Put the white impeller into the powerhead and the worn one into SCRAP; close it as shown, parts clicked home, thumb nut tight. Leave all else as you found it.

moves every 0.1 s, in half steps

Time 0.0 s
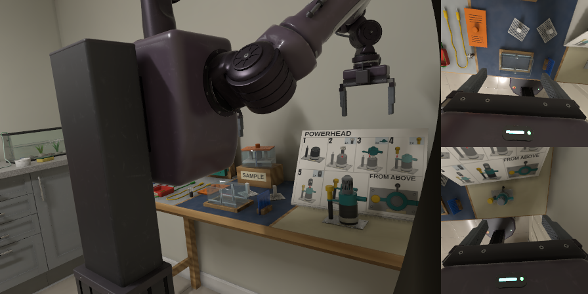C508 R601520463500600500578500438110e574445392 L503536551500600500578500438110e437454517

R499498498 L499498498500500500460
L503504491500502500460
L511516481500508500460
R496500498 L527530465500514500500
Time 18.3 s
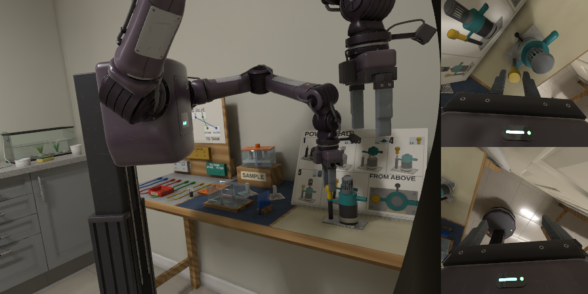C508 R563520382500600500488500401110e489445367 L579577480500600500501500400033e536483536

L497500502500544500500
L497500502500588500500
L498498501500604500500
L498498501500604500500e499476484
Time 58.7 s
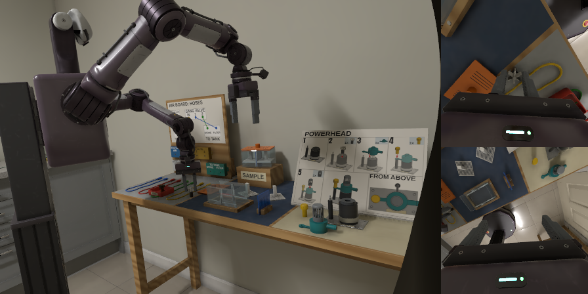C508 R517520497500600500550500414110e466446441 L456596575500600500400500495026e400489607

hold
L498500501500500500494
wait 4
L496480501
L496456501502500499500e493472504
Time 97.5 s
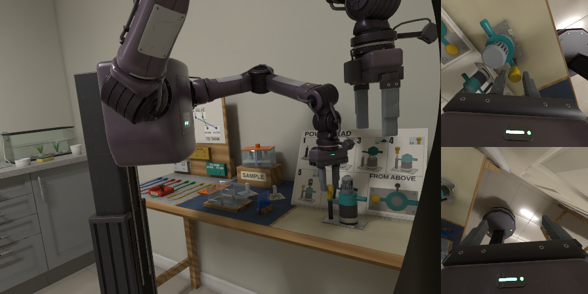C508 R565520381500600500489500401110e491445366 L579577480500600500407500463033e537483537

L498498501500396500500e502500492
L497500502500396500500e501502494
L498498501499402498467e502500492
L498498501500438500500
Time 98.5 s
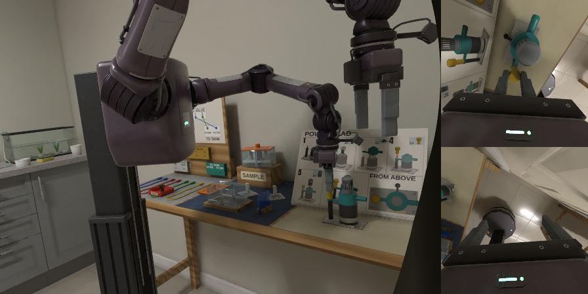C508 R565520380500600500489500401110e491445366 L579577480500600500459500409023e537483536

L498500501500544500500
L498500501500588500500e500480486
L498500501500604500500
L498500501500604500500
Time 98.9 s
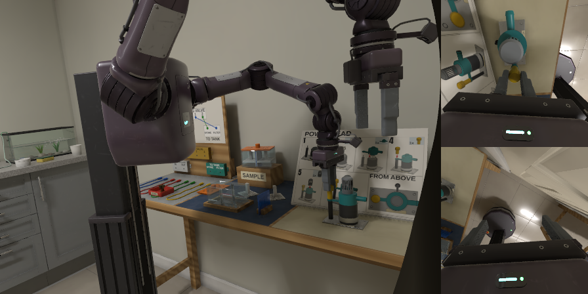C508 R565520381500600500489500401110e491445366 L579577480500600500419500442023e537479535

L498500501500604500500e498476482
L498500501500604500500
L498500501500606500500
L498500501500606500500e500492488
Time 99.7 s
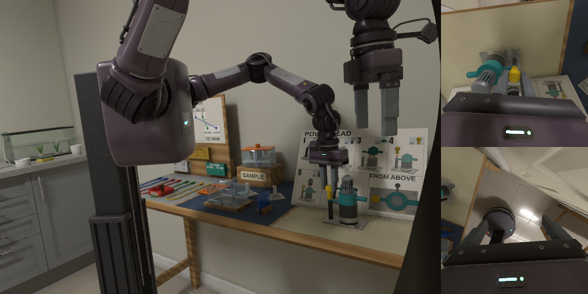C508 R565520381500600500489500401110e491445366 L579578480500600500444500583023e536473532

L498500501500604500500
L498500501500604500500e501502494
L498500501500606500500e504512495
L498500501500604500500e503506493
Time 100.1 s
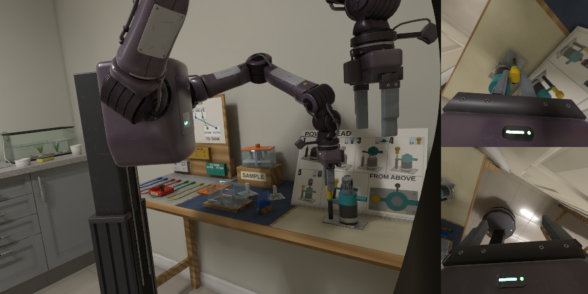C508 R565520381500600500489500401110e491446366 L579578480500600500520500598023e536473532

L498500501500604500500e503506493
L498500501500604500500e502504492
L498500501500604500500e502504492
L498500501500606500500e503506493
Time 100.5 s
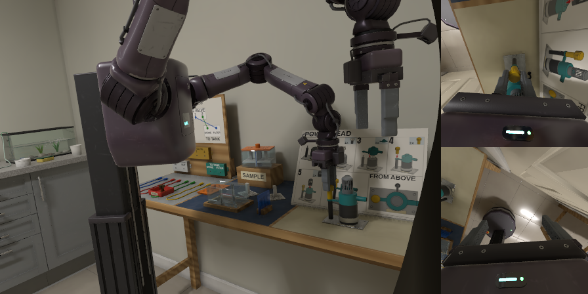C508 R565520381500600500489500401110e491446366 L579578480500600500583500555023e536473532

L498500501500606500500e503504493
L498500501502604499500e503506491
L498500501502604499500e503506493
L498500501500604500500
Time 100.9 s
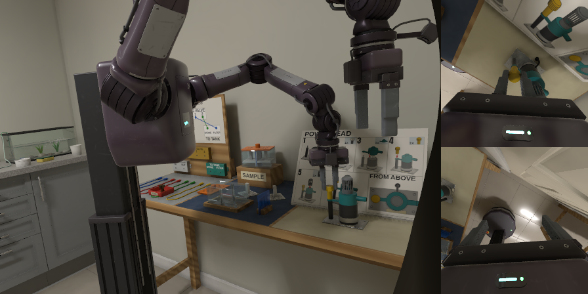C508 R565520381500600500489500401110e491445366 L579578480500600500598500479023e536473532

L498500501500604500500e499488484
L498500501500598500510
L498500501500562500500
hold
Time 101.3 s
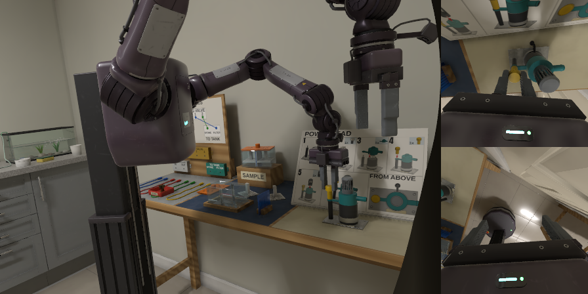C508 R565520380500600500489500401110e491445366 L579578480500600500564500423023e535470530

hold
L498500501500500500500
hold
hold
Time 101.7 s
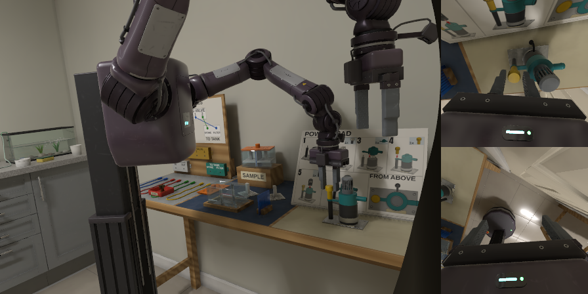C508 R565520380500600500489500401110e491445366 L579578480500600500563500422033e535470530

hold
hold
L497500502500456500500
L498500501500412500500
L498500504500396500500
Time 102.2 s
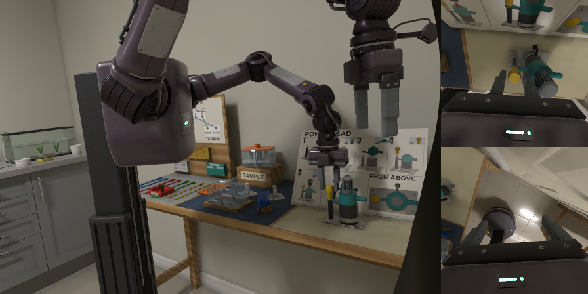C508 R565520380500600500489500401110e491445366 L579578480500600500585500447033e536472531

L497498502500396500500
L498498501500396500500
L498498501500396500500
L497500502499396498500
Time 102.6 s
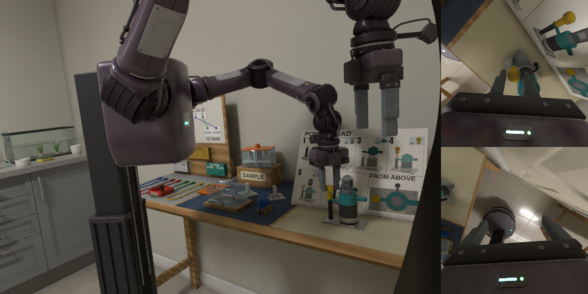C508 R565520381500600500489500401110e491445366 L579578480500600500597500523033e537479534

L497500502501396497500
L498498501500396500500
L498498501500396500500e502512496
L497500502500396500500e502500492
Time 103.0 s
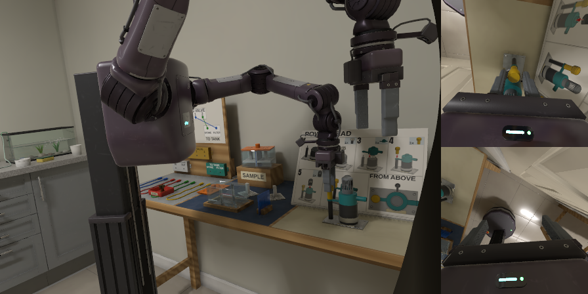C508 R565520381500600500489500401110e491445366 L579578481500600500552500586033e537483536

L497498499499396498500e502500492
L498498501499394498500e501502494
L497498502500396500500e502500492
L497498502500396500500
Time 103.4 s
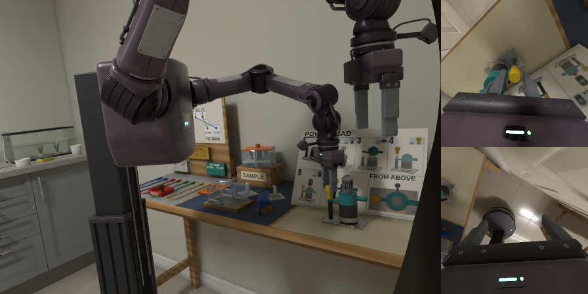C508 R565520381500600500489500401110e491445366 L579578480500600500475500597033e537482536

L498500501500396500500e502500492
L498500501500396500500
L498496501500396500500e502500492
L497500502500394500500
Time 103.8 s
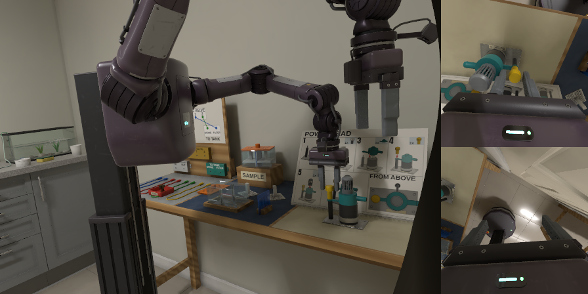C508 R565520380500600500489500401110e491445366 L579578480500600500413500550033e537483536

L498498501499396498500e501500494
L497500502500396500500e501500494
L497498502500396500500e502500492
L497500502500396500500e501502494
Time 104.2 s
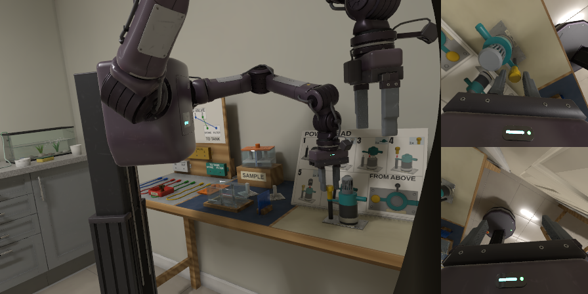C508 R565520381500600500489500401110e491445366 L579578480500600500401500483033e537483536

L498498501499396498500e502500492
L498498501500394500500e501502494
L498498501500402500467e502502492
L497500502500440500500
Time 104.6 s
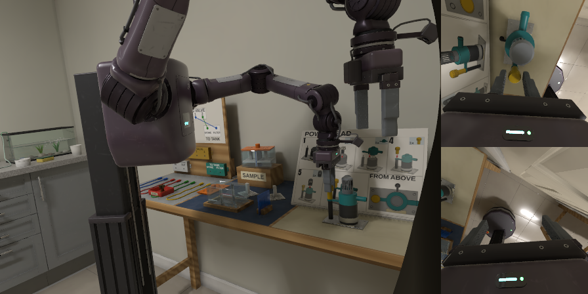C508 R565520381500600500489500401110e491446366 L579578480500600500450500413033e537483536

L497498502500478500500
hold
hold
hold
hold
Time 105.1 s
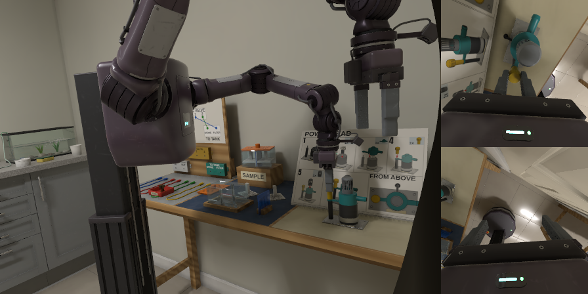C508 R565520380500600500489500401110e491446366 L579578480500600501459500409023e537483536

L498498501500546500500
L498498501500592500500e500478486
L498498501500608500500
L498498501500608500500
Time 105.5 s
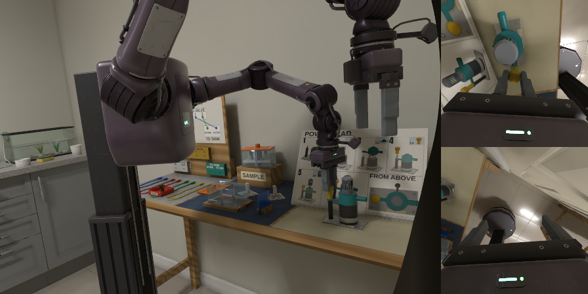C508 R565520381500600500489500401110e491445366 L579578480500600500412500453023e537479535

L498498501500608500500e498474482
L498498501500608500500
L498498501500608500500
L498498501500610500500e500494488
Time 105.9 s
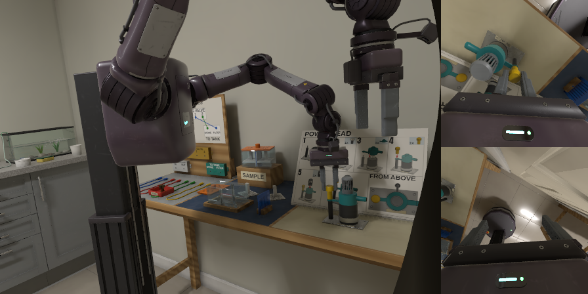C508 R565520381500600500489500401110e491445366 L579578480500600500406500533023e536474532

L498498501501610502500e502504492
L498498501501608502500e503508493
L498500501500608500500
L498500501500610500500e502502492
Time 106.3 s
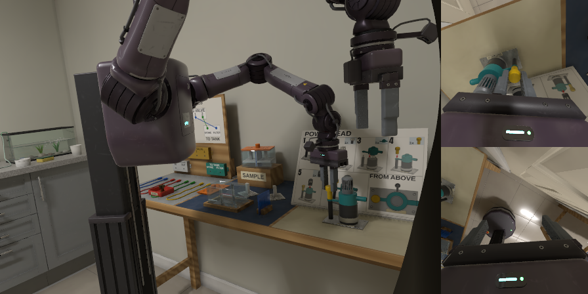C508 R565520381500600500489500401110e491446366 L579578480500600500460500592023e536473532

L498500501502610499500e504510495
L498500501500608500500
L498500501500608500500e502502492
L498500501502610499500e502510496
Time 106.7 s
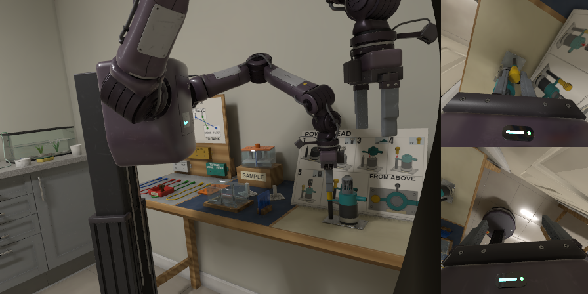C508 R565520381500600500489500401110e491445366 L579578480500600500531500595023e536473532

L498500501500610500500e503506493
L498500501500608500500e503504493
L498500501500608500500e503508493
L498500501500610500500e502504492
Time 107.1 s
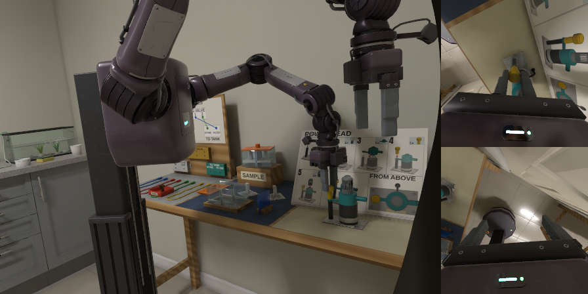C508 R565520381500600500489500401110e491446366 L579578480500600500595500532023e536474532

L498500501500610500500e502502492
L498500501500602500500
L498500504502566499500
Le503506493
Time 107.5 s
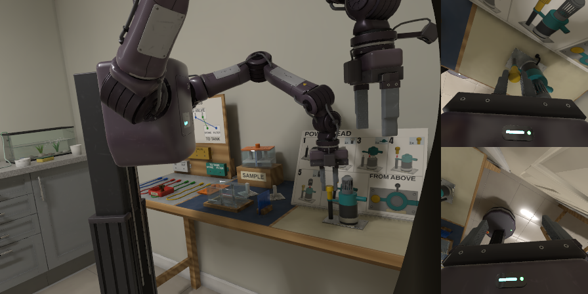C508 R565520380500600500489500401110e491445366 L579578480500600501597500474023e536472531

L498500501500506500500
hold
hold
L498500501500502500519
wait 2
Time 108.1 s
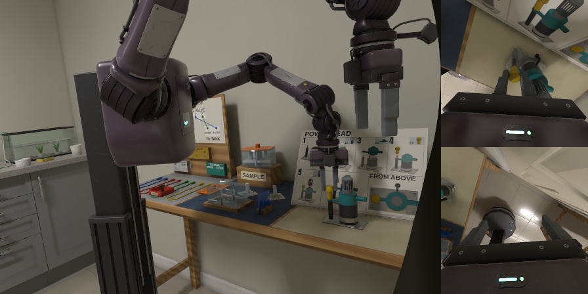C508 R565520381500600500489500401110e491445366 L579578480500600501597500474023e536473531

hold
hold
hold
L497494502
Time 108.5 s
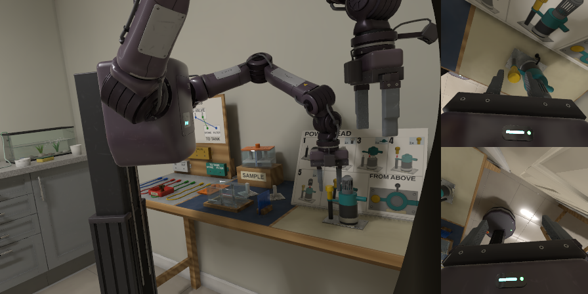C508 R565520380500600500489500401110e491445366 L579578480500600501596500473042e536473531

L497480502
L498462504
L498438508
L497420517498500501500
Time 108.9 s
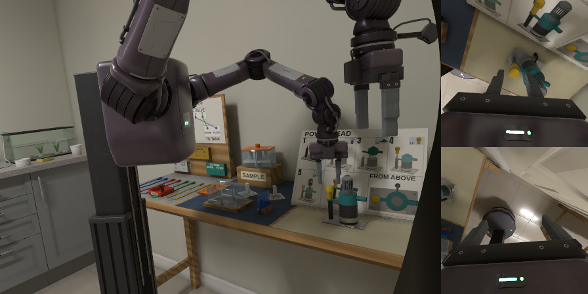C508 R565520380500600500489500401110e491445366 L579573481500600501596500473042e534468533

L496432545
L496456577
L495472594
L494478597e475500567
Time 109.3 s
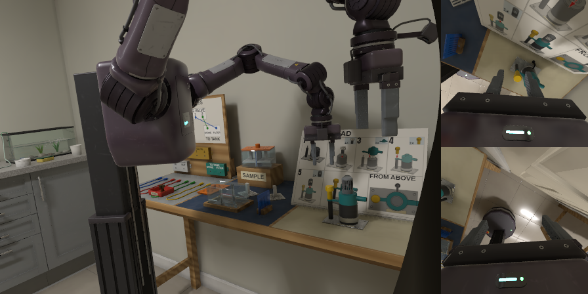C508 R565520380500600500489500401110e491445366 L578559495500600500596500473042e528462545

L495484590e477508560
L496486577
L495490554
L498492533
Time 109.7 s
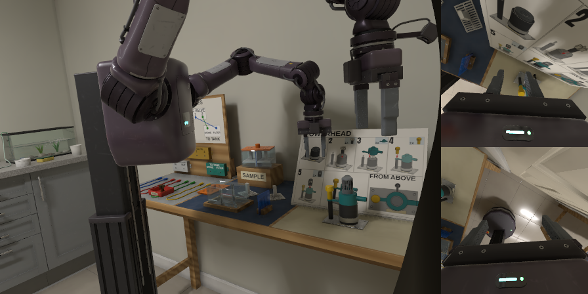C508 R565520381500600500489500401110e491445366 L578556511500600499596500473042e523463557

L498496516
L498498504
hold
hold
hold
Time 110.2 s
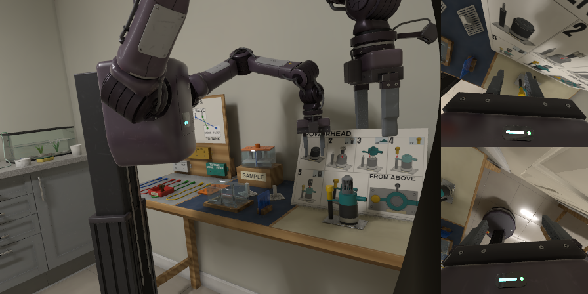C508 R565520381500600500489500401110e491445366 L578556513500600500596500473042e522462558

hold
hold
L499498498
hold
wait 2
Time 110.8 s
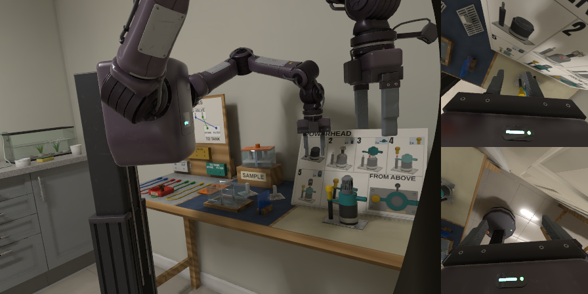C508 R565520381500600500489500401110e491445366 L578556513500600500596500473042e522462558

hold
hold
hold
hold
